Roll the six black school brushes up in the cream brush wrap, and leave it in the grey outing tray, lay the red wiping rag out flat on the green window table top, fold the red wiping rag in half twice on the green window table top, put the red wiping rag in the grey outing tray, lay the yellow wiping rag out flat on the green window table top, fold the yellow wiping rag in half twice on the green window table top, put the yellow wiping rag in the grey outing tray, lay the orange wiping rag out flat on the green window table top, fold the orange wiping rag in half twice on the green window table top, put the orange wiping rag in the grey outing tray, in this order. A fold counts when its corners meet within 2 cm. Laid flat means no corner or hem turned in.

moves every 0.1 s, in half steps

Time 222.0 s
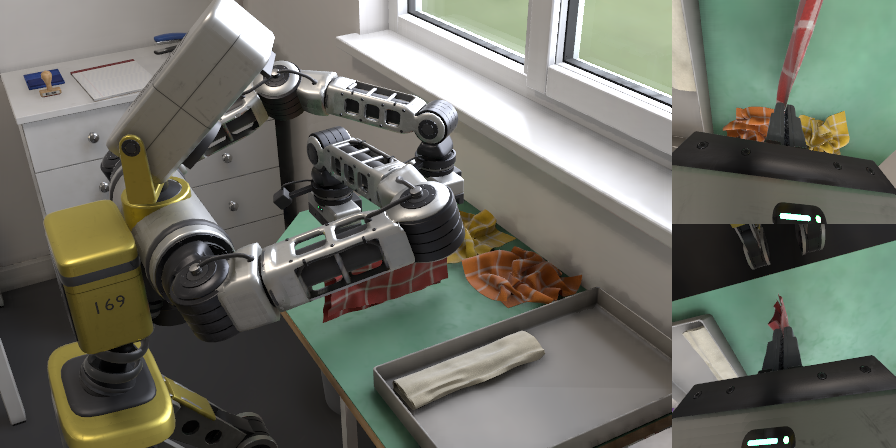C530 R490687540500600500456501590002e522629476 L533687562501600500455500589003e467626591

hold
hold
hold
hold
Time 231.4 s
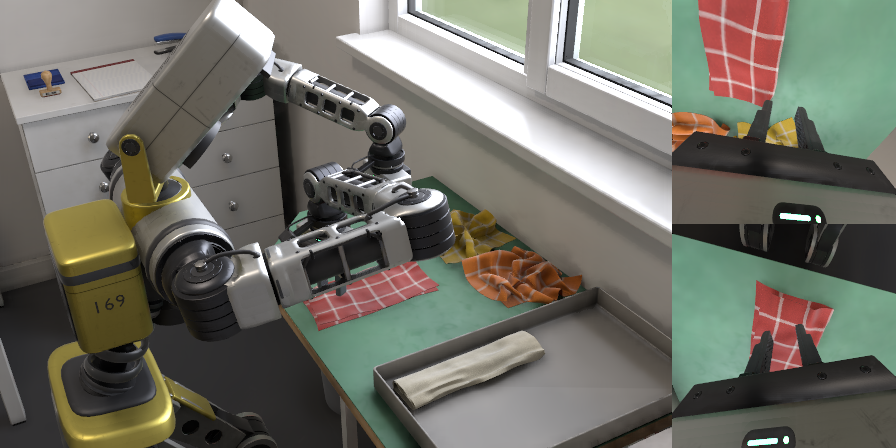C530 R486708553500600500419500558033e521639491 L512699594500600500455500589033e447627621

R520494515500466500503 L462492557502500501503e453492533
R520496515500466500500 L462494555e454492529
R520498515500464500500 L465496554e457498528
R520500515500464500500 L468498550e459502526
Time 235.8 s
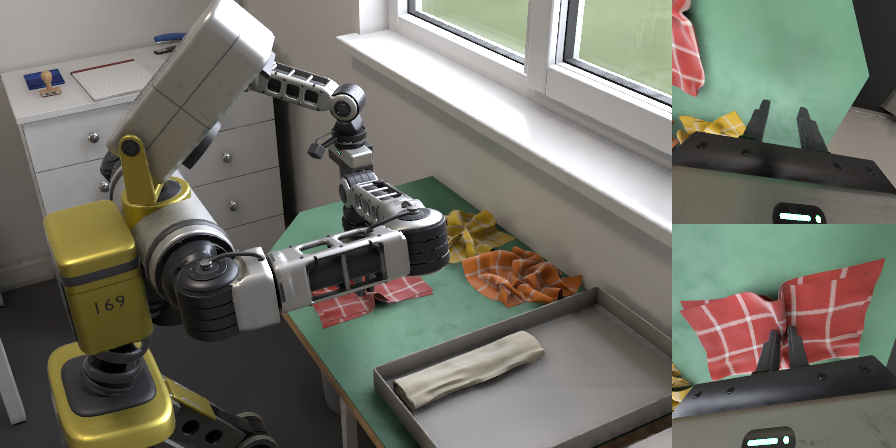C530 R501718564500600500411500454012e521649496 L496698618500600500455500589039e427627633

hold
hold
R501504498499502502494
R501504498499502502494
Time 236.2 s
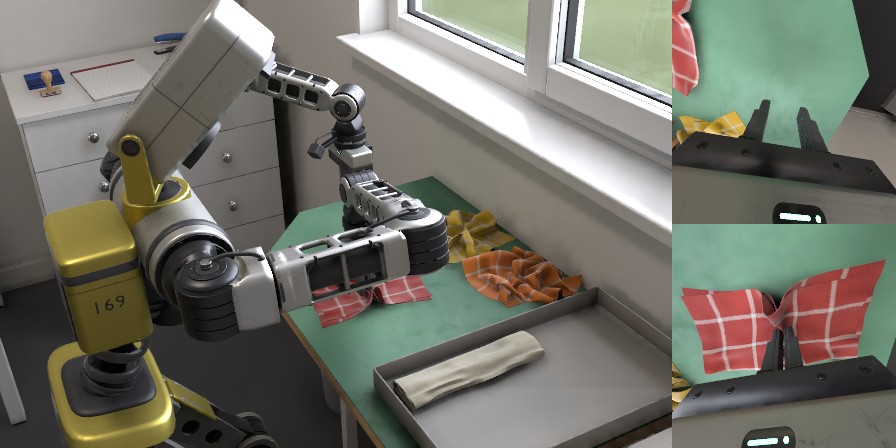C530 R501718564500600500411500454004e521649496 L496698618500600500455500589039e427627633

R501504498500500500500
hold
hold
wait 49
R500496500
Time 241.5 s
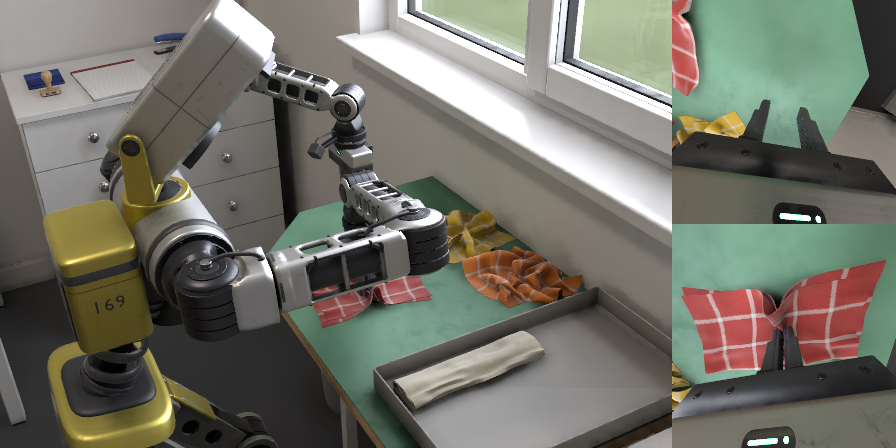C530 R501718564500600500411500454004e521649496 L496698618500600500455500589039e427627633

R500488500
R500478500500500500495
R502472501
R504470501
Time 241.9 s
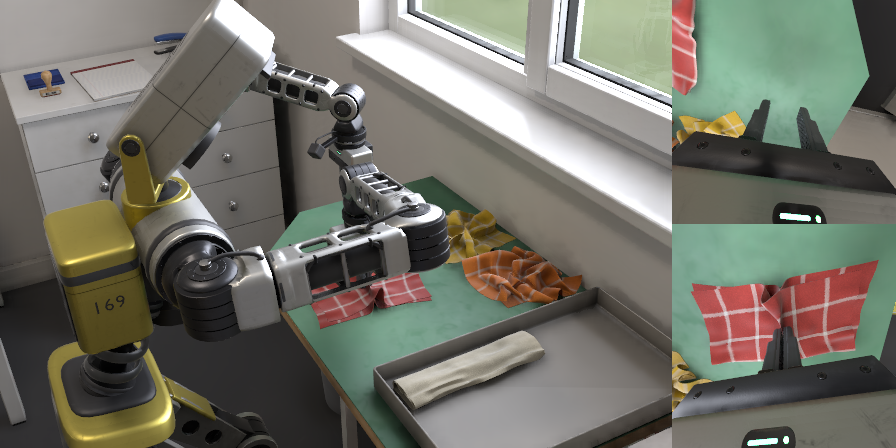C530 R501713564500600500411500454002e521647496 L496698618500600500455500589039e427627633

R506468502500502500500
R508464503e498476499
R509462505
R511462506
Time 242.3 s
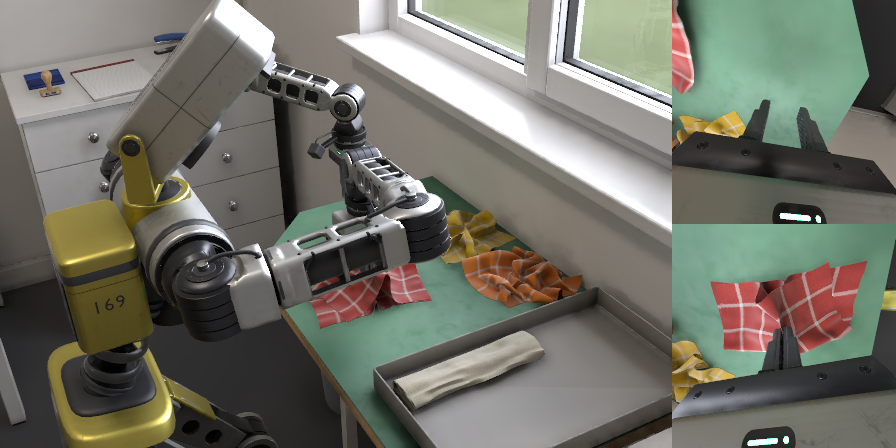C530 R503705565500600500411500455002e521642495 L496698618500600500455500589039e427627633

R513462506
R513462506
R514462507
R516464508
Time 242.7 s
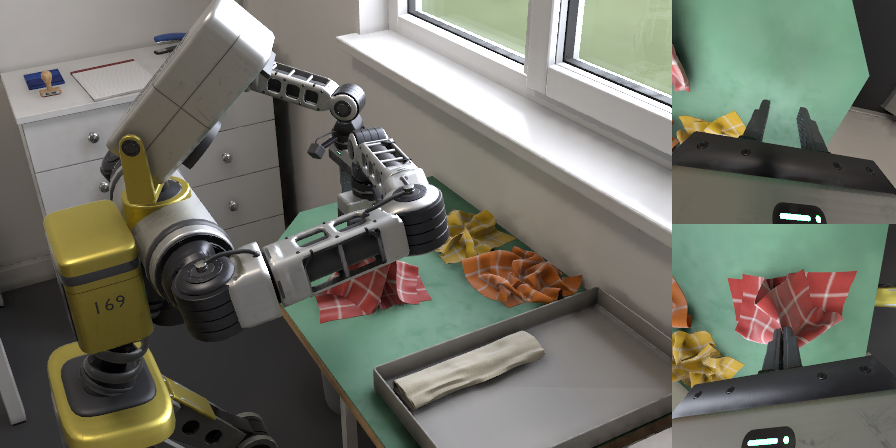C530 R505697566500600500411500455002e520639495 L496698618500600500455500589039e427627633

R518466508
R518468508500502500500
R516470508
R516474508
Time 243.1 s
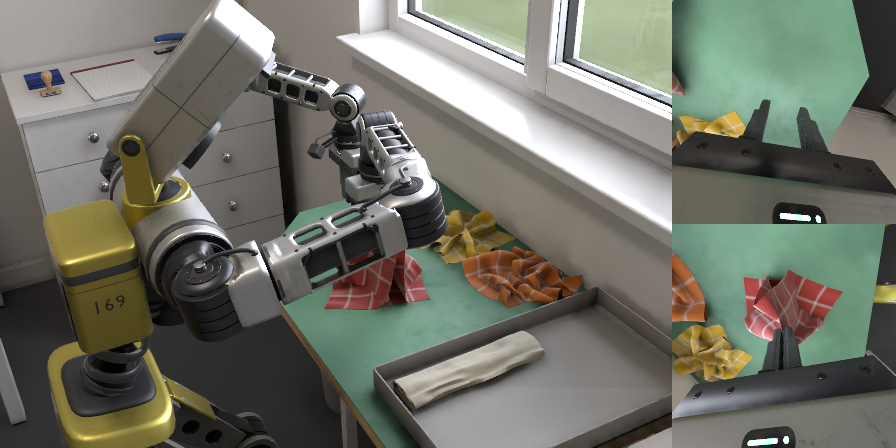C530 R509691568500600500410500456002e519637496 L496698618500600500455500589039e427627633

R514478507
R513482506
R511486506
R507492504
